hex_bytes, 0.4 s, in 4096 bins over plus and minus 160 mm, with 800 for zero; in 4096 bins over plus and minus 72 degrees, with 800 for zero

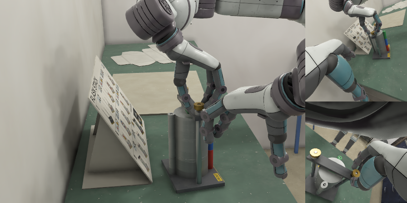R 97 373 952, -1 100 -1, 98 1 17, 24, tips 21 36 153, 34 79 155, 9 80 154. L 155 359 669, -4 97 23, 69 19 -70, 119, tips 22 14 152, 30 -130 154, 6 -130 154. Base. Camera 620, -1 36 93, 100 4 0

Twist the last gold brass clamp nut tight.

800800800800800800D9B80485080180380E7F780181D806800800800800800800000800800800800800800800800800800800800
